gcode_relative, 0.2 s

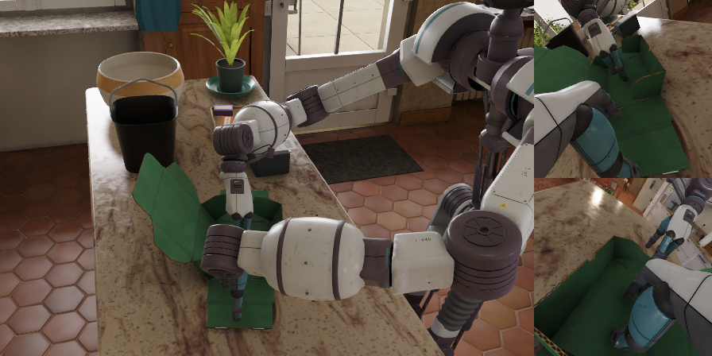R 647 -43 23, 0 1 -100, 25 97 1, 34, tips 21 24 153, 21 101 155, 9 54 93. L 728 180 45, -4 4 -100, 8 100 3, 61, tips 21 -3 153, 21 -114 154, 9 -54 93. Base. Camera 947 1042 938, -27 -79 -55, -95 30 3

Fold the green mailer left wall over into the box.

T1 G91 G1 X0.0 Y0.0 Z0.0 A0.0 B0.0 C0.0 S16.7
T1 M100 (thumb) 0.2 -1.4 0.2
T1 M100 (index) -0.7 -2.0 -0.2
T2 G91 G1 X0.7 Y5.0 Z1.4 A0.0 B-0.1 C0.5 S60.9
T2 M100 (thumb) 0.0 1.5 0.0
